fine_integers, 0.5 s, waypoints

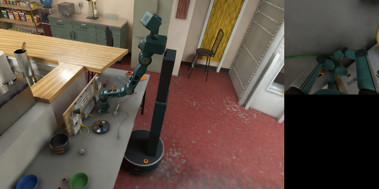R 467 92 -3, 41 8 -91, 89 17 42, 24, tips 0 29 103, 13 8 136, -14 8 136. Base. Camera -126 1289 1269, 12 -78 -61, -97 -21 8
46670,9181,-329,18053,21780,4771,2358,0,2875,10343,1341,774,13580,-1388,802,13589,0,0,0

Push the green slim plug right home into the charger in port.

46305,9103,-941,18115,21840,4659,889,0,2976,10559,532,269,13088,-492,304,13019,1,0,0
